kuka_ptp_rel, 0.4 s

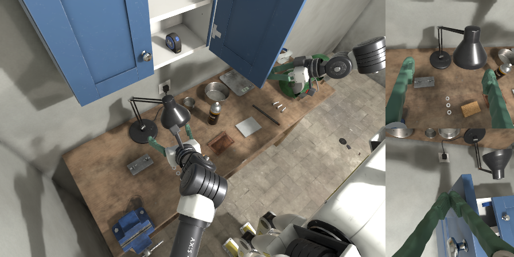R joints 142 33 -94 123 -68 -11 -18, 546 -94 564, 73 31 -60, -39 92 0, 0. L joints 131 71 -95 129 -62 -18 -47, 567 349 486, 80 -19 -56, -24 -97 0, 124. Torso joints 574. Camera 233 575 1176, 38 -38 -84, -61 -79 8

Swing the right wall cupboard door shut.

R: PTP_REL {A1 -0.69, A2 -10.28, A3 0.12, A4 -6.41, A5 -0.25, A6 -1.59, A7 3.20}
R: GRIP(0.2)
L: PTP_REL {A1 0.02, A2 0.04, A3 0.03, A4 -0.13, A5 0.04, A6 0.08, A7 -0.14}
